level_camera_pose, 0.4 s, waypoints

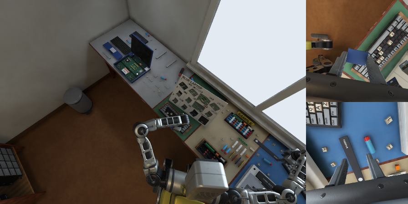R 915 1154 65, 0 100 0, -81 0 -59, 44. L 139 1101 292, -19 98 7, 38 0 93, 46. Base. Camera 1268, -2 91 41, 100 2 0
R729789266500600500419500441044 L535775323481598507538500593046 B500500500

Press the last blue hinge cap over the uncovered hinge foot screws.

L535775323481598507538501593036 B510500540
